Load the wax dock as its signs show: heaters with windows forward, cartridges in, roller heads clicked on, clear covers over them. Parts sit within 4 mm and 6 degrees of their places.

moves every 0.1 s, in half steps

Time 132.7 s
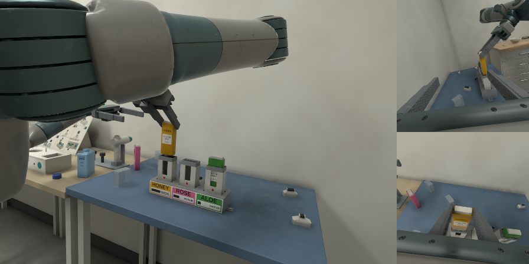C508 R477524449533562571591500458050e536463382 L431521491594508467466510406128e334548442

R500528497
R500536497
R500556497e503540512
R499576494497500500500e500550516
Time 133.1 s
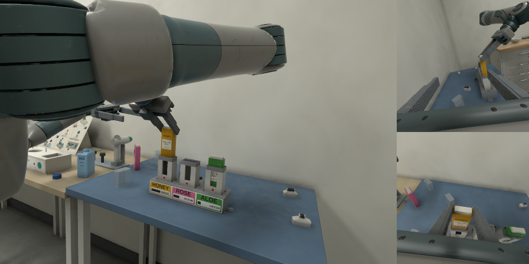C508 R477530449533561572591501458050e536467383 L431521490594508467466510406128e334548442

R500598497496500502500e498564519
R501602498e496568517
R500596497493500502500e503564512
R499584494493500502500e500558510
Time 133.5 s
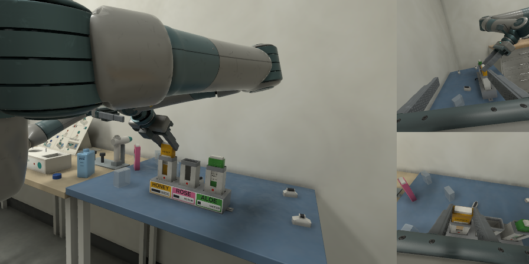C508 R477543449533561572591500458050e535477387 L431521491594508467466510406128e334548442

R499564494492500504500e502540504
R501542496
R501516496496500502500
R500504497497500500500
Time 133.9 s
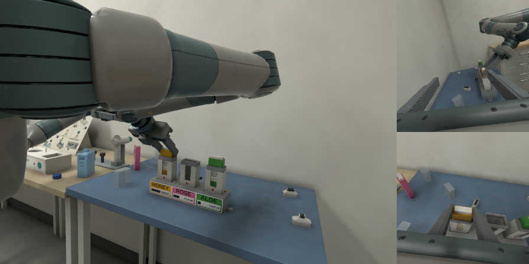C508 R477548449533562572591500458050e535481387 L431521491594508467466510406128e334548442

R501502498
hold
R501502496499500502500
R501502496
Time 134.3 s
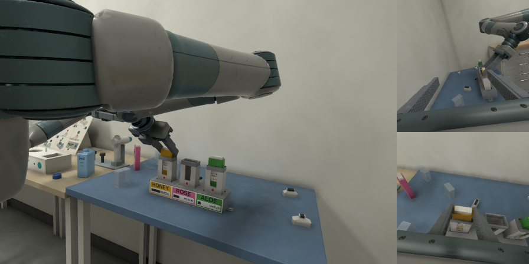C508 R477548449533562571591500458050e535481387 L431521491594508467466510406128e334548442

hold
R501502498499500502516
hold
hold
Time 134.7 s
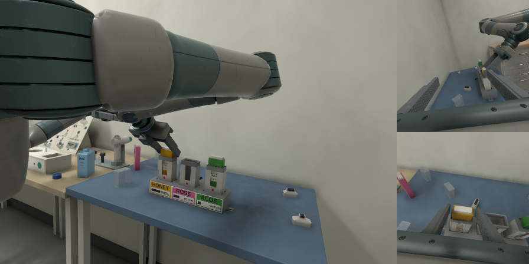C508 R477548449532562571591501458066e535481387 L431521491594508467466510406128e334548442

R500498497
hold
hold
R496474492 L482500503501490508500
R489448488e496460499 L463500511502480517500
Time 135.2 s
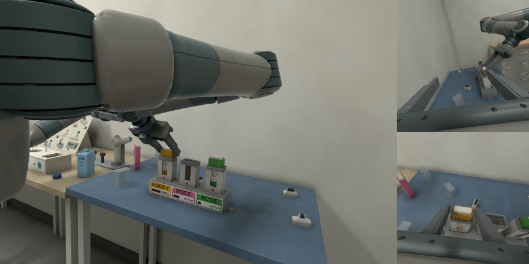C508 R477546448532562571591501458066e535481387 L430522492595511470469509405128e333548442

R475418490500494500500e490438497 L444500519502470527500
R459406500498486499500e488430496 L436502523502464532500
R443414526500476500500e488442496 L434504524501460537500
R431434555500470500500e483458505 L434506524499460540500
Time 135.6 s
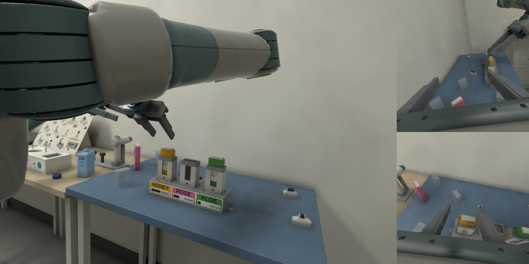C508 R469531450526563574594500467066e533469386 L419522496595531491489506401128e317544440

R423464580500464500500e483484512 L434506524496460543500
R422488591501458498500e482504516 L433506526495460542500
R425510597503456500500e486522517 L433504523492462539500
R427524598502454501500e492532517 L434502519491466537500
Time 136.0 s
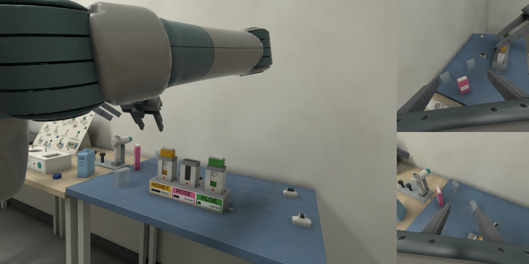C508 R455530467508562578600500491066e530467389 L407524501584553511512502401128e304534439

R430534597502454501500e489540520 L436500516492472529500
R434540596502454501500e484546523 L443500513493480522500
R438548594502454501500e480544525 L463498508494488513500
R439550592503456502500e476544527 L483498502
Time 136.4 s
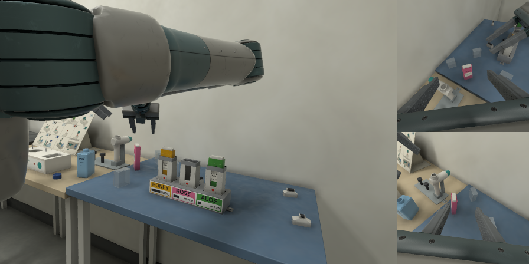C508 R443537484486563576598500518066e527474393 L398524503575564518524499403128e298527439

R445552584503462502500e468540531
R453552575503468500500
R463548560503476500500
R473542547502484501500
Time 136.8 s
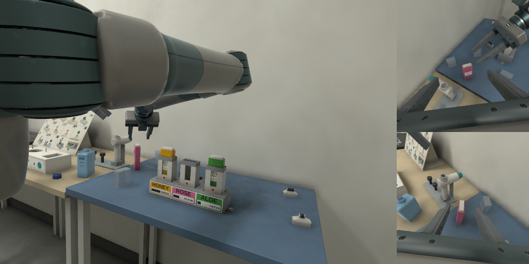C508 R435546498472562573593500536066e520479399 L397524503574565518524499403128e298527439

R486528527502492501500
hold
hold
R501500496
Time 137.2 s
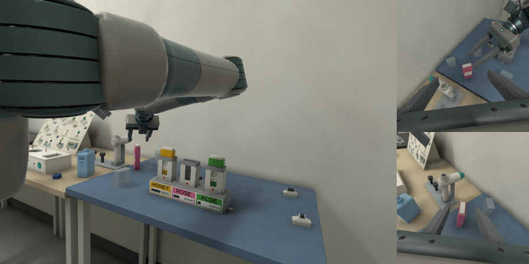C508 R434548500470562573592500538066e518482400 L397524503574564518524500403128e298527439

hold
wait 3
L502496494
hold
hold
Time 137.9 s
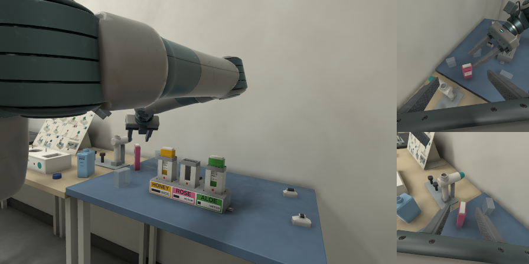C508 R434549500470562573592500538066e518482400 L398524503574564518524499403128e298527439

hold
R493522515500500500479
R487544533e463532524
R483558540e455538528
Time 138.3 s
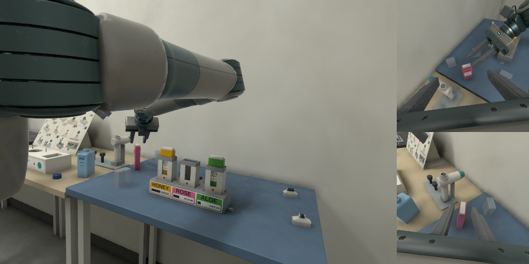C508 R433551502470562573592500538045e516485402 L398524503574564518524500403128e298527439

R486550537e463536521
R490534525
R496518515
R499506504
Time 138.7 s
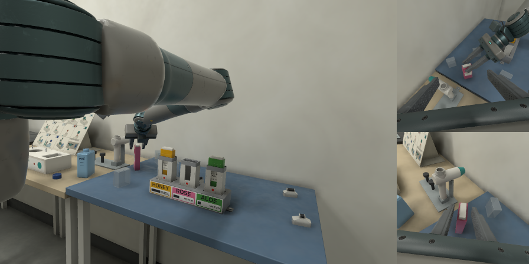C508 R430560509470562573592500538045e510490405 L398524503574564518524500403128e298527440

hold
hold
hold
R500498497500500500469
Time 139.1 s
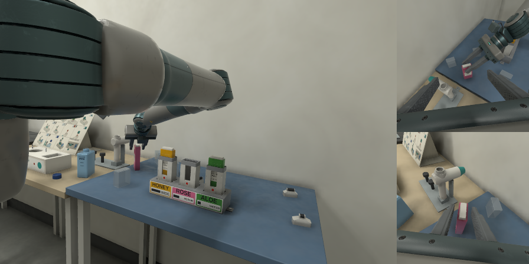C508 R430560509470562573592500538045e510490405 L398524503574564518524500403128e298527440

hold
hold
hold
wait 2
R507470491500498500500
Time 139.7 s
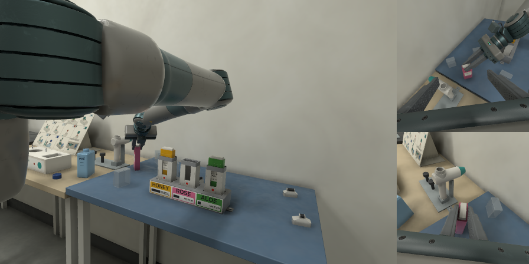C508 R430560509470562573592500538023e510490405 L398524503574564518524499403128e298527440

R518440481500496500500
R533412465500490500500e544422471
R545402447500484500500e558404457
R559402432500480500500e567394441
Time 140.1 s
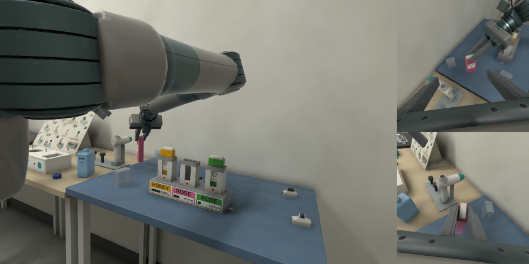C508 R436546503465562571590500544023e517479401 L398524503574564518524499403128e298527439

R566406424500478500500e568392431
R568416421500476500500e561388423
R568422421500474500500e552392422
R570430423500476500500e559430419
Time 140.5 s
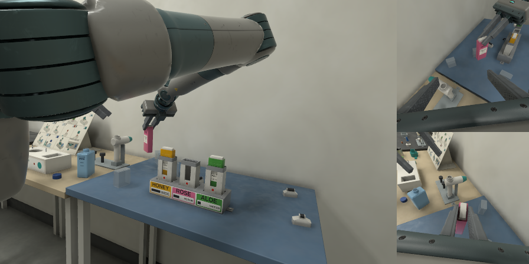C508 R448531490456562565582500557023e529461387 L398524503574564518524499403128e298527439

R567436426500476500500e579490417
R567442423500476500500e590536416
R572442417500472500500e595560410
R578440409500470500500
